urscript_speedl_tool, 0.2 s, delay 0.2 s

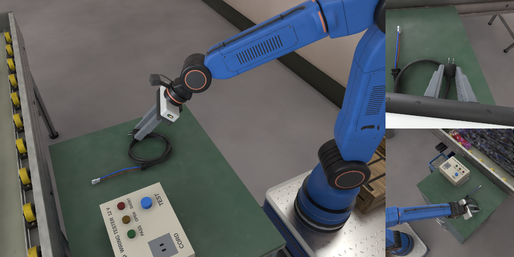R -168 685 701, -65 76 -6, -9 0 100, 28. Camera 1453, 0 69 72, 100 0 0

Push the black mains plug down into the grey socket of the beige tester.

speedl(in_tool([0.080, -0.073, -0.107, 0.01, 0.21, -0.57]), a=5)
rq_move(219)
